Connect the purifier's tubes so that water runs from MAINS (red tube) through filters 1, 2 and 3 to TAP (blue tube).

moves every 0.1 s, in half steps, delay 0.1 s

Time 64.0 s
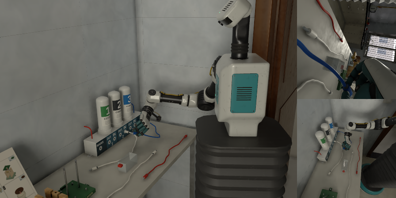C519 R475676625423557471535500406003t518534606i519559608m506545563r490543556l478542551e577635642

R506500577502540500500t501505498i500493496
R506500579501542498500t501504499
R506500581501542498500i500494496
R504498579500542498500
R504498579500542500500
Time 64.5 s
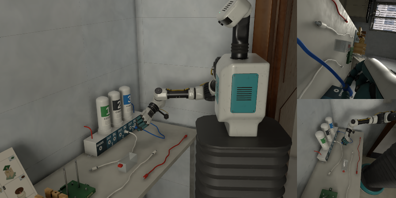C519 R476676645419559498503500400003t518534606i519559608m506545563r490543556l478542551e587625651

R504498577500542500500
R504498577501540498500
R504502577501540498500
R503508575499538496500
R500518570499536494500
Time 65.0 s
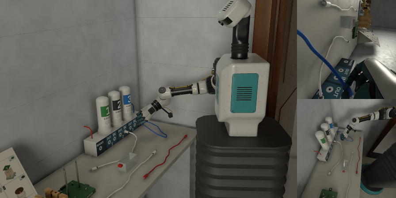C519 R477677665423560524470500405003t518534606i518559608m506545563r490543556l478542551e591618655

R496534561495530489500
R490548543494522485500t500506498i502493496
R487560526492512483500t500505498
R484558512492504483500t500507497i502492495
R481550508492500485500t500505498i501493496
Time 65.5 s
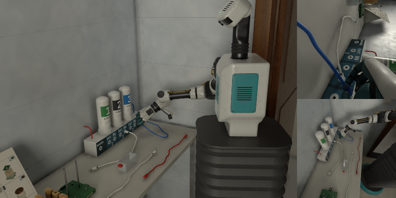C519 R477686679436567537450500413003t518534606i519559608m506545563r490543556l478542551e586626650

R479536509493500487500
R481524508493500489500
R486510503496500493500
R492502500
hold
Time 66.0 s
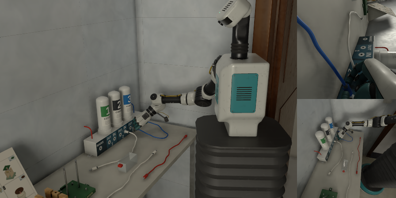C519 R473696681442575532450499413003t518534606i519559608m506545563r490543556l478542551e572631644

hold
hold
R500496500499502496500
R496498501496502493500
R492496502
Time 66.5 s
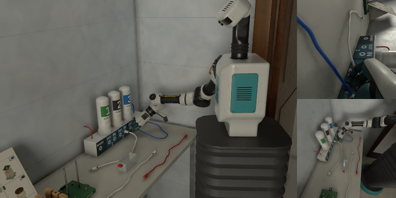C519 R472696681444576533450500413003t518534606i519559608m506545563r490543556l478542551e571631644

R490496502
R491496504
R491496504
R492494502
R496494501
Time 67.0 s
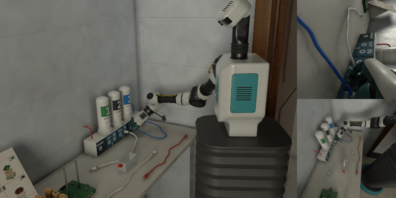C519 R470696683445578532450500414003t518534606i519559608m506545563r490543556l478542551e566631643

R498492499
hold
R498492500
hold
R500492500
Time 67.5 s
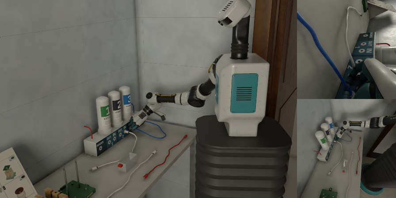C519 R469696683445578532450500414003t518534606i519559608m506545563r490543556l478542551e564630642

Rt501506498i501492495
Rt501508497i501490494
Rt501510496i501489493
Rt501511495i502487492
Rt501513494i503486491
